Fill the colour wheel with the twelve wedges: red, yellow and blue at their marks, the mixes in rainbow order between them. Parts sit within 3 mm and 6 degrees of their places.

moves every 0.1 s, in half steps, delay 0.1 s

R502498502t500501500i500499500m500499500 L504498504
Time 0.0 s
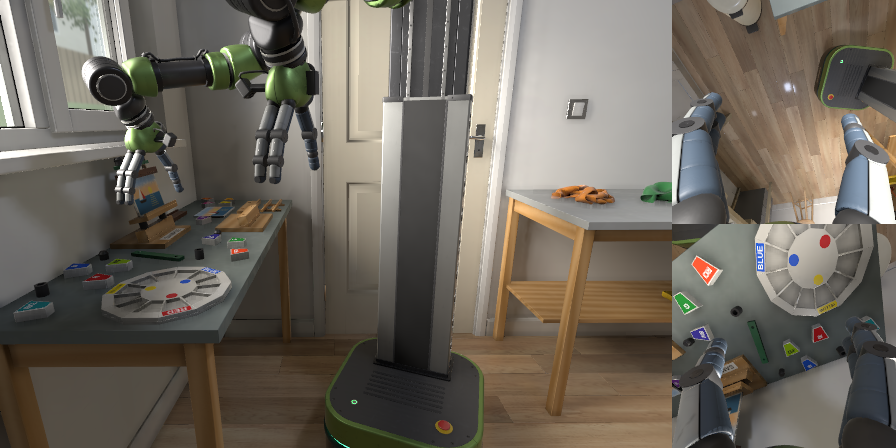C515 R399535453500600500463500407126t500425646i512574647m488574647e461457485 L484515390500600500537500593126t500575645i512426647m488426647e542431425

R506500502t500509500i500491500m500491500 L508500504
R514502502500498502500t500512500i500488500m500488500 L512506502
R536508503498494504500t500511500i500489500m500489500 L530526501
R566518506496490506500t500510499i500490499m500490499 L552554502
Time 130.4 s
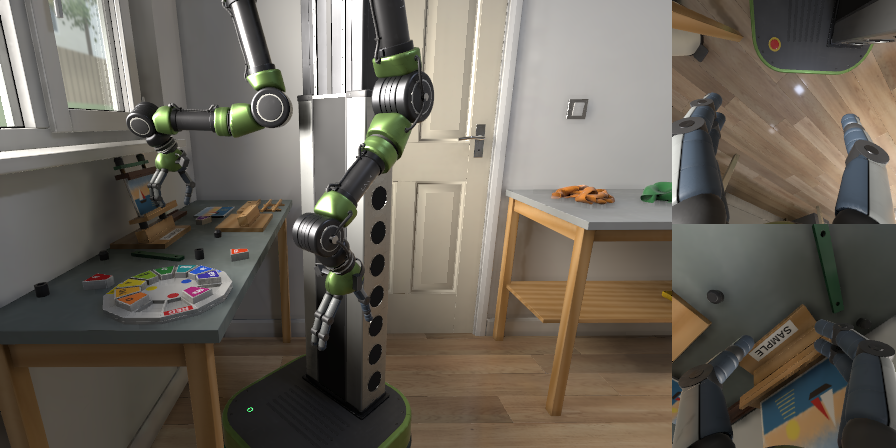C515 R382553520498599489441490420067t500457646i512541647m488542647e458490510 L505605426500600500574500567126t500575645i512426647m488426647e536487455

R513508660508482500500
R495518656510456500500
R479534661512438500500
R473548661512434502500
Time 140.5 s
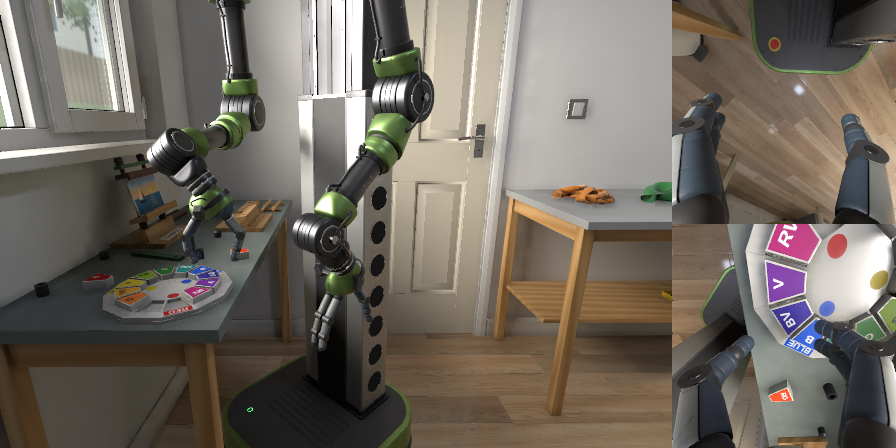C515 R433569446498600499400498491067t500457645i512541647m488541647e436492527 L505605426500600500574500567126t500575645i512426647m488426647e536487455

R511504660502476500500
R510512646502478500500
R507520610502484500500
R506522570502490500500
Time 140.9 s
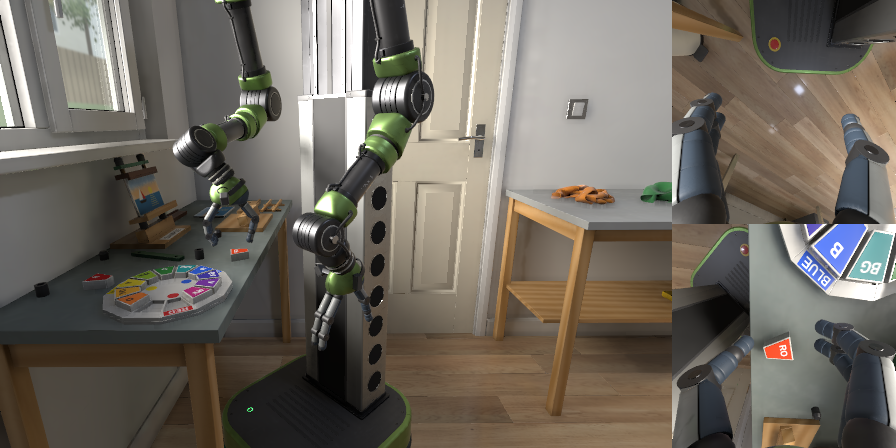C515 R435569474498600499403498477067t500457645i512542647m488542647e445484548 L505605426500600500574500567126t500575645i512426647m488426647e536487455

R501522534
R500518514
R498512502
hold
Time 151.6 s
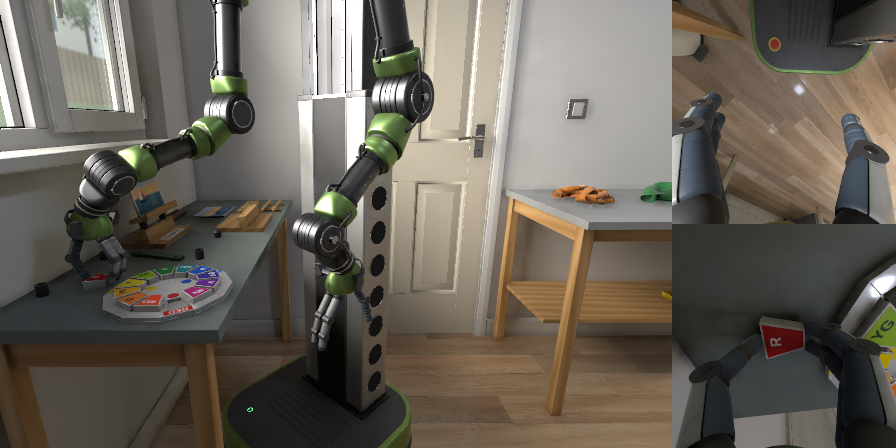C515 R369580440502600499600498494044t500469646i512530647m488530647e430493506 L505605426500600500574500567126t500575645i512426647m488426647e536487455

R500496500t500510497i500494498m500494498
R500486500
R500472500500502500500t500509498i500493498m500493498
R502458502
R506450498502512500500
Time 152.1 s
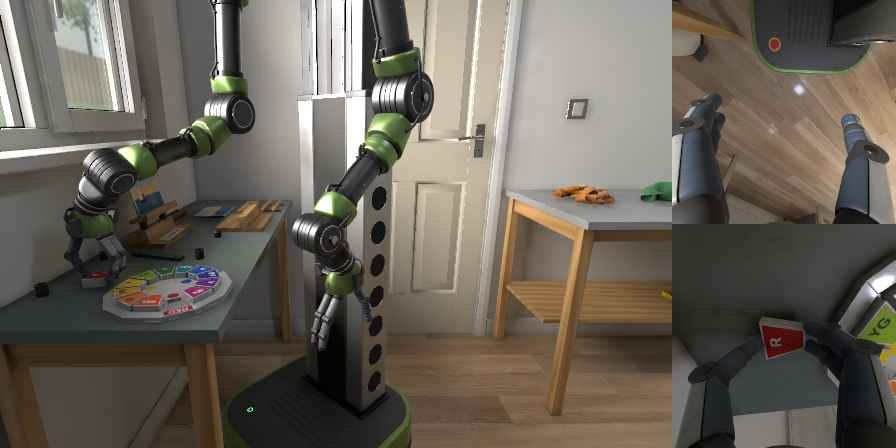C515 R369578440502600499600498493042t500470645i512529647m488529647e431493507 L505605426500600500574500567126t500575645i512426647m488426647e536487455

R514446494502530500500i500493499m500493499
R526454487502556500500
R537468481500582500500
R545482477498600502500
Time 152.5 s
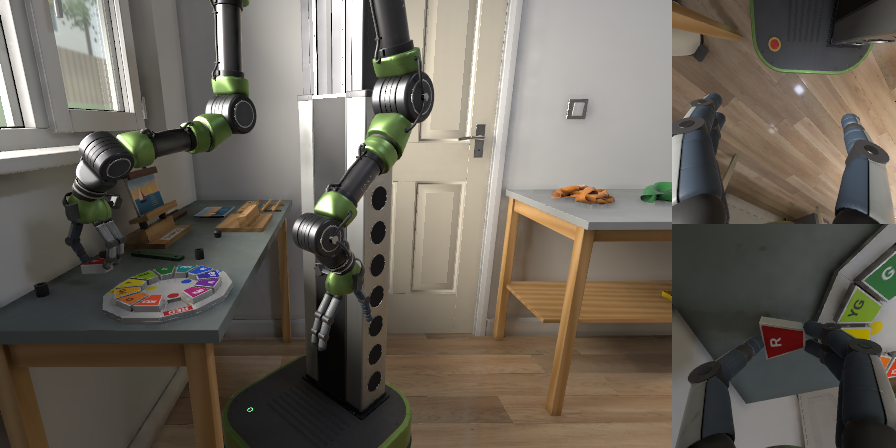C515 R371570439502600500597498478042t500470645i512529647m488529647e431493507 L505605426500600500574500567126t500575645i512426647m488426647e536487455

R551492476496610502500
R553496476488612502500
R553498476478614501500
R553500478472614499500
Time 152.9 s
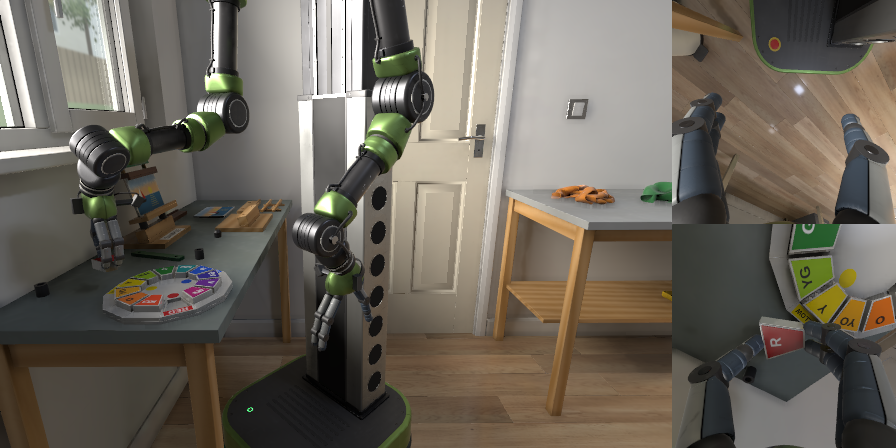C515 R379567435499600495566497425042t500470645i512529647m488529647e428493500 L505605426500600500574500567126t500575645i512426647m488426647e536487455

R553500478472614497500
R553500478474614491500
R551500478480614485500
R551498476483612480500
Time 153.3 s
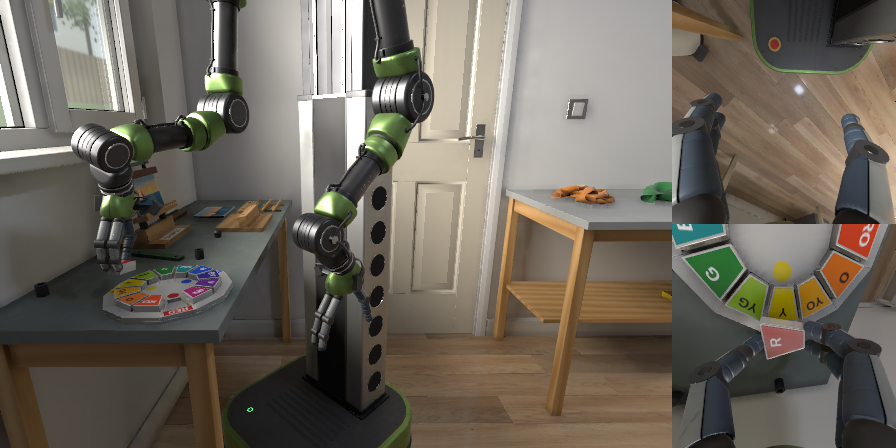C515 R388568430492598481505482402042t500470645i512529647m488529647e428493500 L505605426500600500574500567126t500575645i512426647m488426647e536487455

R551498476489612478500
R551498474493612476500
R551500474499614474500
R551500472507614472500
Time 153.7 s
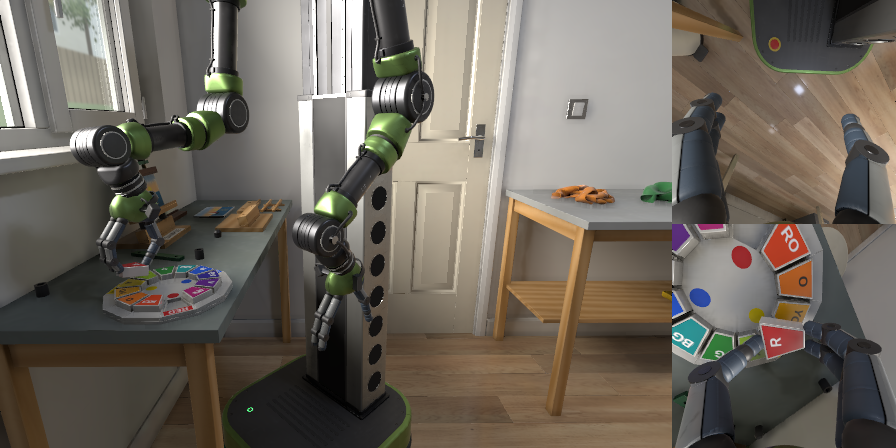C515 R396567426489597480448477418042t500470645i512529647m488529647e428493500 L505605426500600500574500567126t500575645i512426647m488426647e536487455

R551500470515614472500
R551498470519614475500
R551498470517614479500
R553498472514616486500
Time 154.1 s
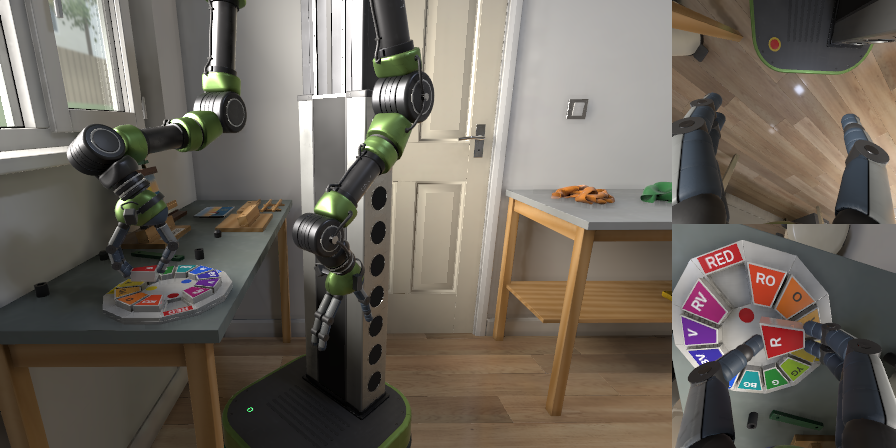C515 R406568421495600493403493477042t500470645i512529647m488529647e427492497 L505605426500600500574500567126t500575645i512426647m488426647e536487455

R553500474508616492500
R553500476504616498500
R551498476500614500500
R547500479498602502500
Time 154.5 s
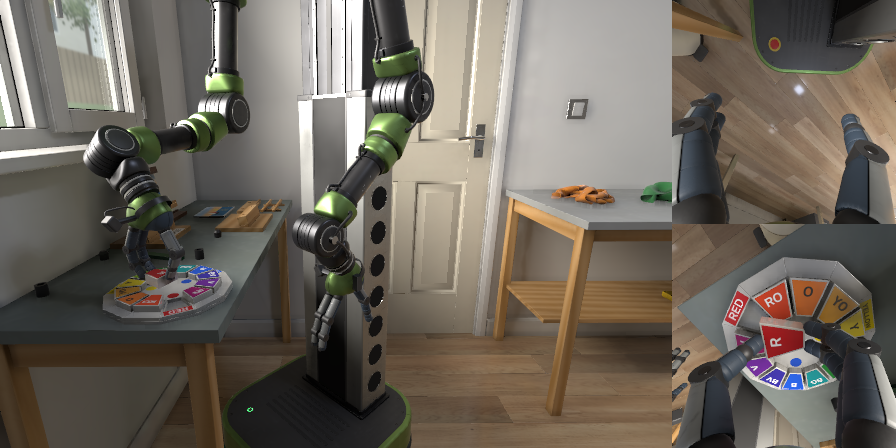C515 R415568416499600502410498544042t500470645i512529647m488529647e429493501 L505605426500600500574500567126t500575645i512426647m488426647e536487455

R537506483496582502500
R526514487496556502500
R514520494498532500500
R506522498
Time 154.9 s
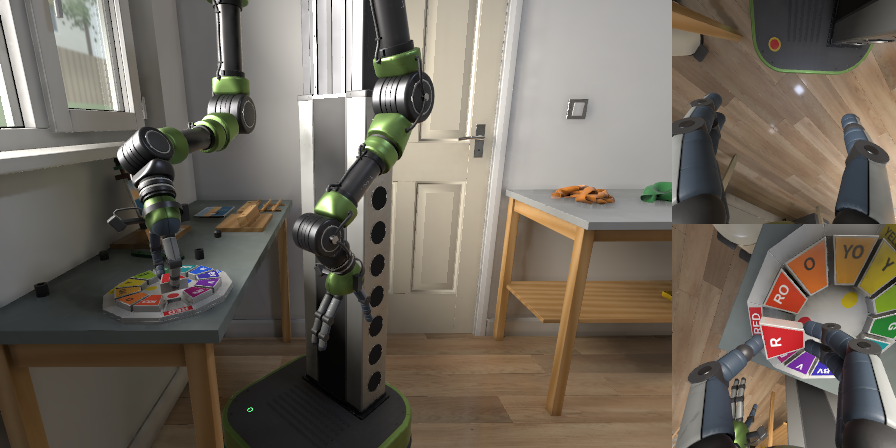C515 R422569413499600502444498583042t500470645i512529647m488529647e432493508 L505605426500600500574500567126t500575645i512426647m488426647e536487455

R502520500
R500514500
hold
hold
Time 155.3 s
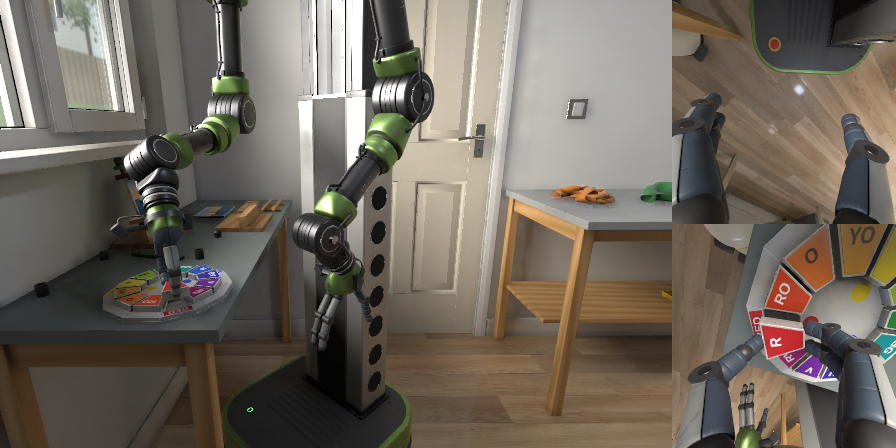C515 R423572412500600502450498586042t500470645i512529647m488529647e432493508 L505605426500600500574500567126t500575645i512426647m488426647e536487455

hold
R500504502
R500508502
R500516500
R498520500
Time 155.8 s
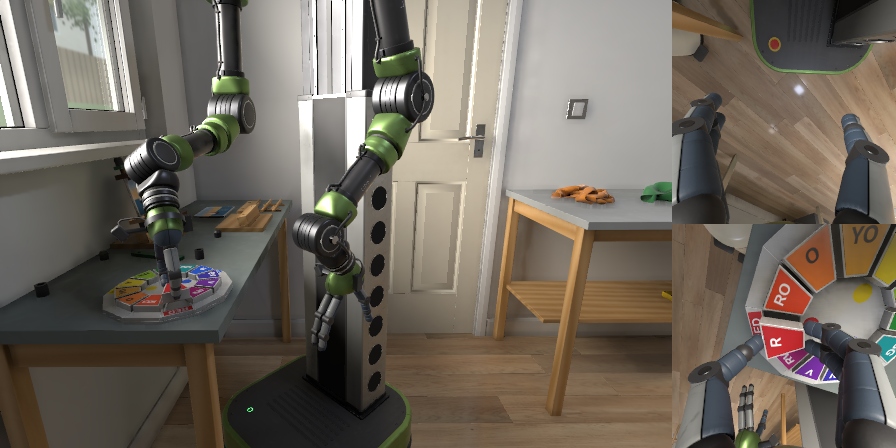C515 R422573412500600502450498586042t500470645i512529647m488529647e432493507 L505605426500600500574500567126t500575645i512426647m488426647e536487455

R500522500
R500520502
R500516500
R500512502
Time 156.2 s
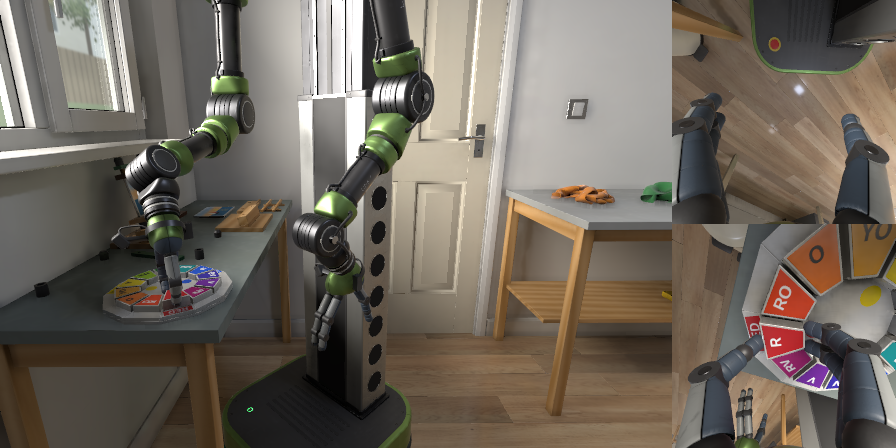C515 R422577412500600502450498586042t500470645i512529647m488529647e431493506 L505605426500600500574500567126t500575645i512426647m488426647e536487455

hold
hold
hold
Rt500507499i500495499m500495499
R500502500t500502500i500498500m500498500
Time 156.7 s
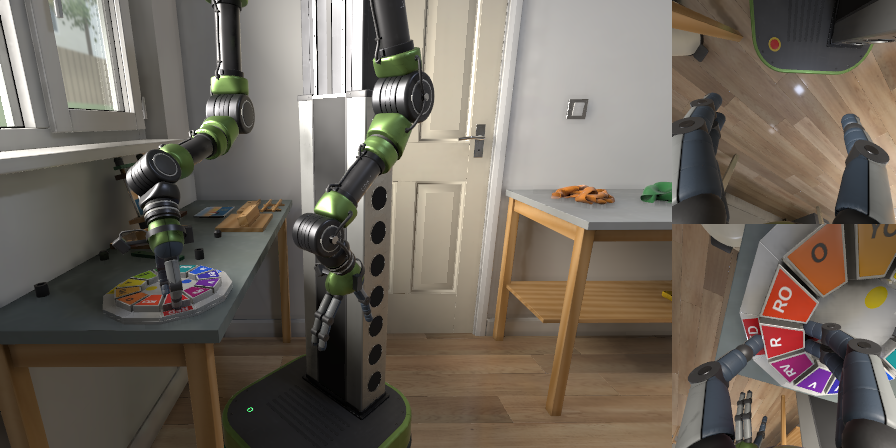C515 R422579412500600502450498586042t500470645i512529647m488529647e431493506 L505605426500600500574500567126t500575645i512426647m488426647e536487455

R500498500t500499500i500501500m500501500
R500492502t500498500i500502500m500502500
R500476502t500497500i500503500m500503500
R500458502t500496500i500504500m500504500
R496440504t500488500i500512500m500512500
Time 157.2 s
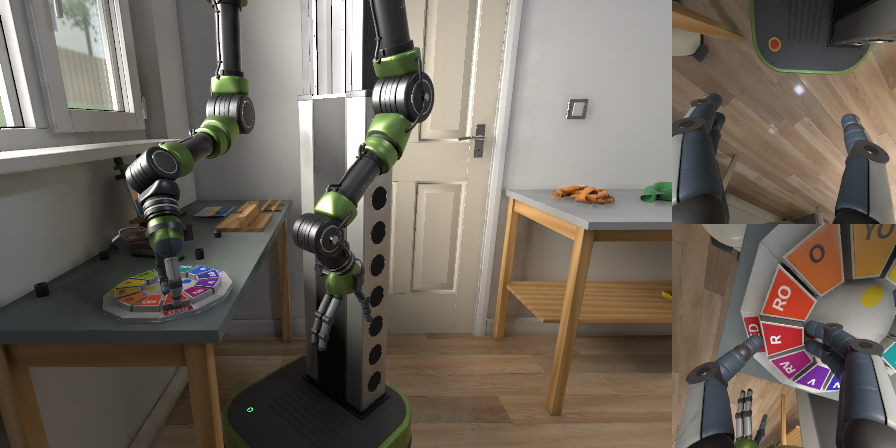C515 R422577412500600502450498586047t500468645i512531647m488531647e431493506 L505605426500600500574500567126t500575645i512426647m488426647e536487455

R492430508t500482500i500518500m500518500
R486426512
R484430516
R482442517
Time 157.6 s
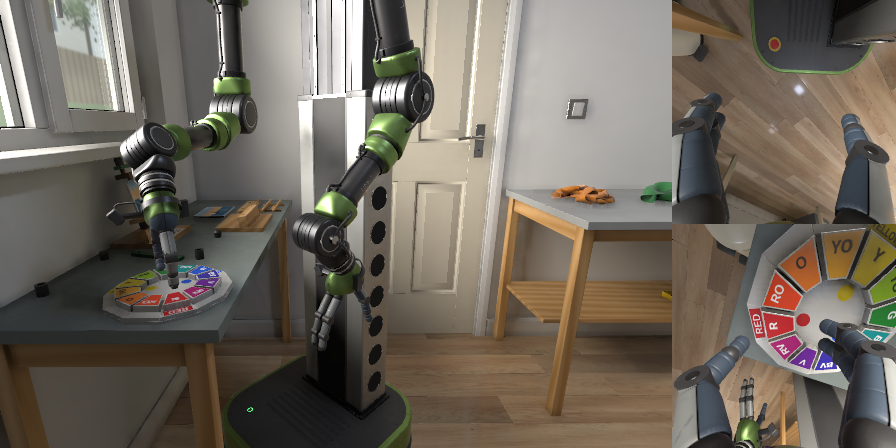C515 R421565414500600502450498586080t500451645i512548647m488548647e432493510 L505605426500600500574500567126t500575645i512426647m488426647e536487455

R484456516
R484474514
R486488512
R490496508
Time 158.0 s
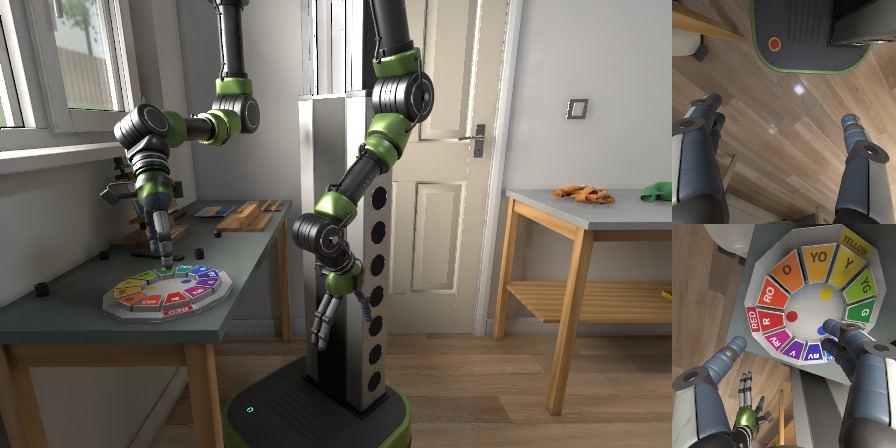C515 R418558416500600502450498586084t500449645i512550647m488550647e433493513 L505605426500600500574500567126t500575645i512426647m488426647e536487455

R494498506
hold
hold
hold
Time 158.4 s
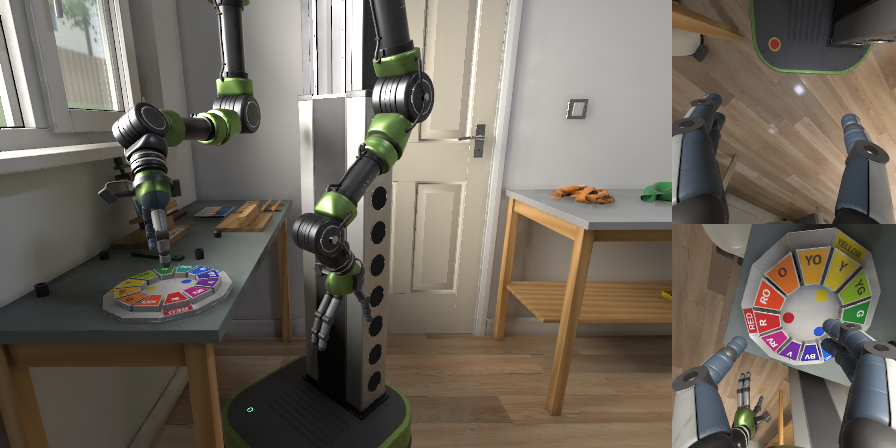C515 R417557417500600502450498586084t500449645i512550647m488550647e433493513 L505605426500600500574500567126t500575645i512426647m488426647e536487455

hold
hold
hold
hold
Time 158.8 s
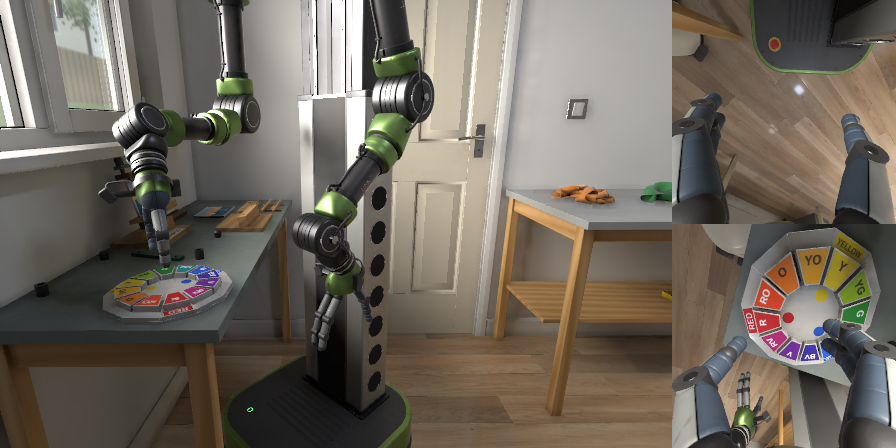C515 R417557417500600502450498586084t500449645i512550647m488550647e433493513 L505605426500600500574500567126t500575645i512426647m488426647e536487455

hold
hold
hold
hold
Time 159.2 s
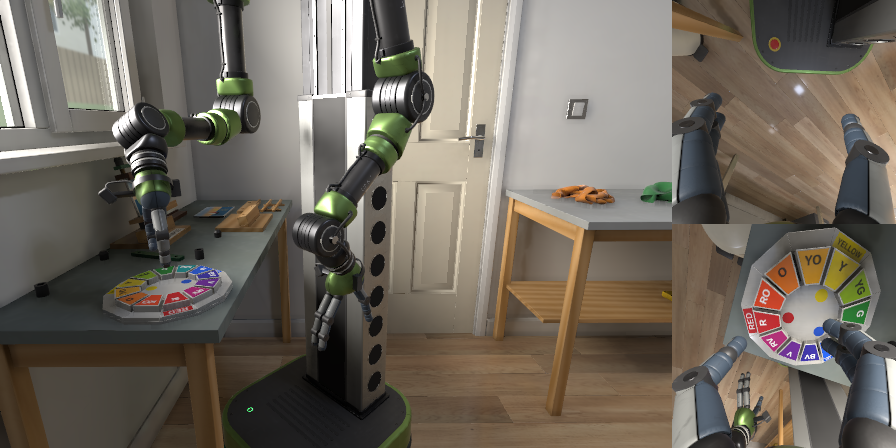C515 R417557417500600502450498586084t500449645i512550647m488550647e433493513 L505605426500600500574500567126t500575645i512426647m488426647e536487455

done
